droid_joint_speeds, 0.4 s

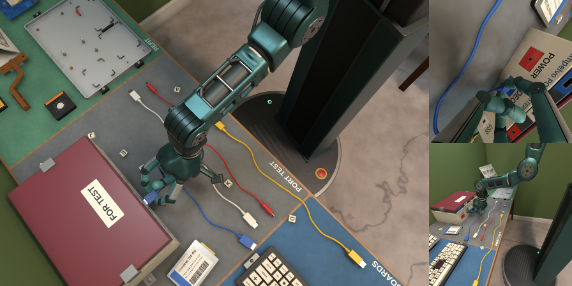R joints -12 5 74 0 -73 1, 499 87 840, 71 14 -69, 68 14 72, 27, tips 0 30 106, 14 8 150, -16 9 151. Torso joints 836. Base. Camera 444 300 1594, -15 -31 -94, -87 50 -3

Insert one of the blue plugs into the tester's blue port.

[0.00, 0.01, 0.00, 0.00, 0.00, 0.00, 0.92, 0.000, 0.000, 0.000, 0.000, 0.000, 0.000, 0.000, 0.000, 0.000, 0.000, 0.000, 0.000, 0.000]
